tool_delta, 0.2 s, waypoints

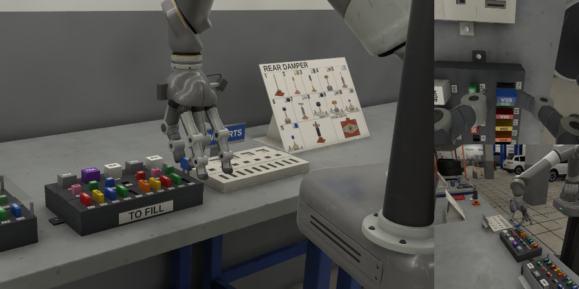R -47 355 1084, 2 100 -3, 62 -4 -78, 21, tips 0 -24 174, 30 94 176, 0 21 177, -30 95 176. Camera 1317, 1 29 96, 100 -4 0

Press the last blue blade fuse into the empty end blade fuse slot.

R499500508500500500485t500533483i500500500m500450469r500500500
